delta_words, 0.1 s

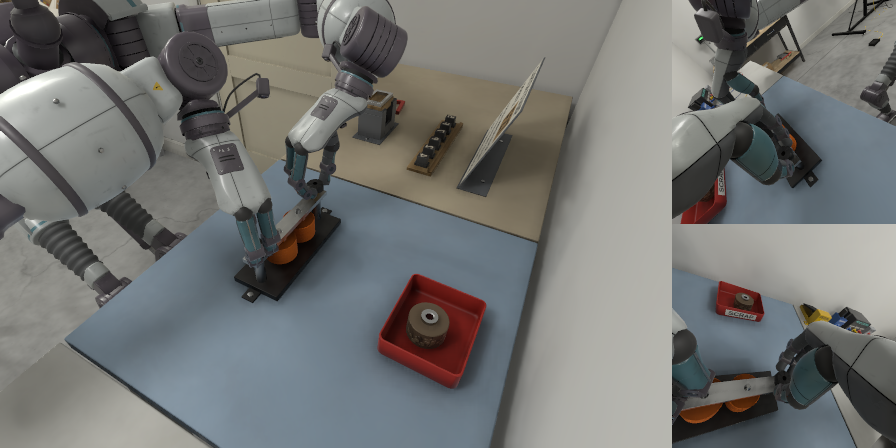R -125 422 424, 0 100 0, 44 0 -90, 22, tips 21 36 153, 34 78 154, 9 79 154. L -38 424 581, -1 100 1, 69 0 72, 22, tips 21 -36 153, 34 -78 155, 9 -79 154. Base. Camera 1373, 0 67 74, 100 0 0

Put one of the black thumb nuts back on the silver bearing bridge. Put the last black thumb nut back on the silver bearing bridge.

R down 2 cw 1 close 15t502511497i499495499m500496499 L right 0 cw 1 close 15t500489497i499505498m500505499 B500500500
